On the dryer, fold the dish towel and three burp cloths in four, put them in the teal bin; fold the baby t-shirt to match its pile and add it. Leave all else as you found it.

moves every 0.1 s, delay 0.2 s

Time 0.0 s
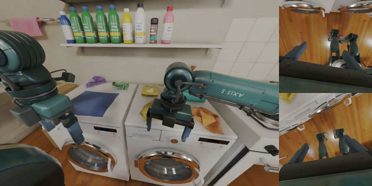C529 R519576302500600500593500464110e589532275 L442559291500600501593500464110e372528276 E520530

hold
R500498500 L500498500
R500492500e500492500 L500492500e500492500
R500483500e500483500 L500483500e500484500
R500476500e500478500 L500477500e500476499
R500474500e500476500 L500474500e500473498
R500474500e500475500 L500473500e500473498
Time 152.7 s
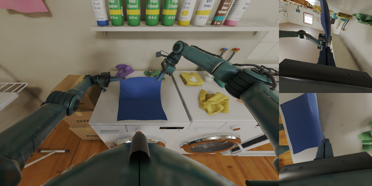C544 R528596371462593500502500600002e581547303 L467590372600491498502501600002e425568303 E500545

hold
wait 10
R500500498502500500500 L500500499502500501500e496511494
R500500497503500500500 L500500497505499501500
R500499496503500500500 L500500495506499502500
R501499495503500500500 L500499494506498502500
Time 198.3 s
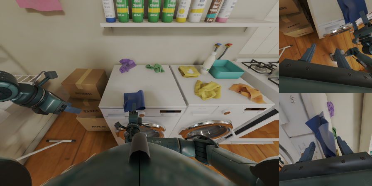C544 R488624338502514599500401514062e561604272 L422586311522591536586499449059e364560237 E500545

R499502506
hold
hold
R500500499500500501489
hold
hold
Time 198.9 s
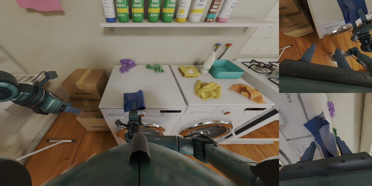C544 R488625341501514599500401514062e560604273 L422586311522591536586499449059e364560237 E500545

hold
R500500500500500500488
R500501500
hold
hold
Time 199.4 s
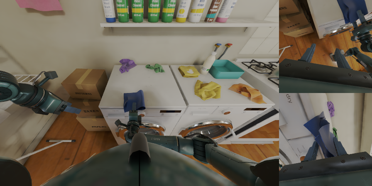C544 R488625341501514599501401514042e560604273 L422586311522591536586499449059e364560237 E500545

R499500500500500500489
hold
R500501500
hold
hold
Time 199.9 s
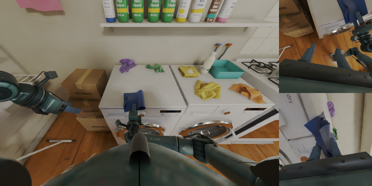C544 R487625341501514599500401514028e560604273 L422586311522591536586499449059e364560237 E500545

R500500500500500500488
hold
hold
hold
hold
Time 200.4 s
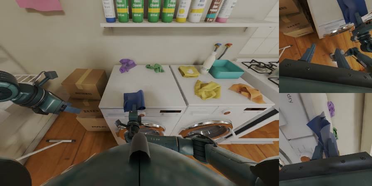C544 R487625341501514599500401514016e560604273 L422586311522591536586499449059e364560237 E500545

R500501500
hold
R500500500
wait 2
R500500500500500499492
R500500500500500500492
R500500500500500500492
hold
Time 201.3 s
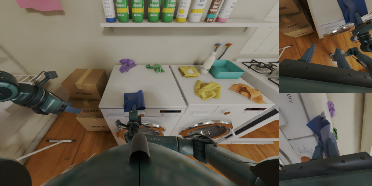C544 R487625341501514599500401514016e560604273 L422586311522591536586499449059e364560237 E500545

R500501500500500500495
hold
R500502500499500500500
hold
hold
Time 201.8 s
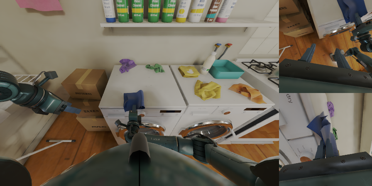C544 R487625341501513599500401513005e560604273 L422586311522591536586499449059e364560237 E500545

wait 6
R501496500
R502489501
R502482502499500500500
R503478502e506494508
R506476503499500500500
R510475504498500500500
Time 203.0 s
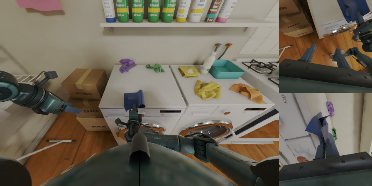C544 R488622341501514599500401514005e561603274 L422586311522591536586499449059e364560237 E500545

R516474506496500500500
R521474508495500500500
R523474509494500500500
R524474509494500500500
R525473509494500500500
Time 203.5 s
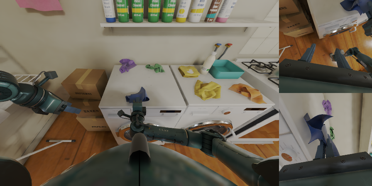C544 R495608344501520598500402520005e568599277 L422586311522591536586499449059e364560237 E500545

R525473509494500500500e522483509
R525472509494500500500
R525473509493500500500
R524475508493500500500
R523475508494500500500
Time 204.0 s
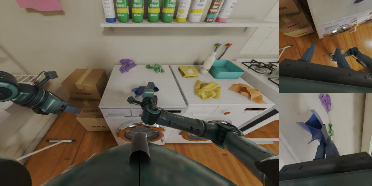C544 R508594349501532595501405532005e580592281 L422586311522591536586499449059e364560237 E500545

R521476508495500500500
R520478508495500500500
R518481507495500500500
R516483505495500500500
R513486504496500500500
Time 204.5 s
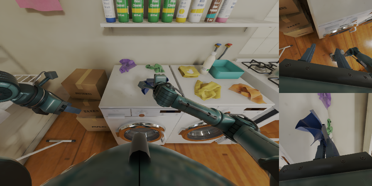C544 R519582353501541591501409541004e588584284 L422586311522591536586499449059e364560237 E500545

R510489504497500500500
R506493503
hold
hold
hold
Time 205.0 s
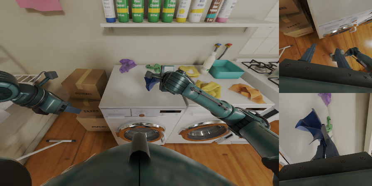C544 R526575355501548588501412548004e591579285 L422586311522591536586499449059e364560237 E500545

hold
hold
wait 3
B500498500
B501495500
B502493500
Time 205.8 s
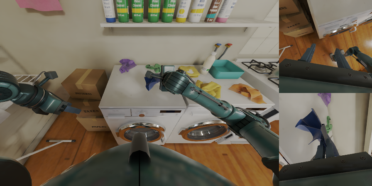C544 R526575355501547588501412547004e591579285 L422586311522591536586499449059e364560237 E500545

B502490500
B503488500
B503485500
B504483500
B504481500
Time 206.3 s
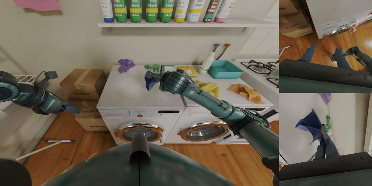C544 R526575355501547588501412547004e592579285 L422586311522591536586499449059e364560237 E500545

B505479500
B505477500
B506474499
B506472499
B507471500
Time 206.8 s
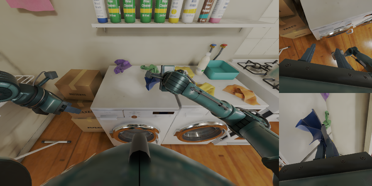C544 R526575355501547588501412547004e593579286 L422586311522591536586499449059e365560238 E500545

B507469500
B508467500
B508466500
B508465500
B508463500
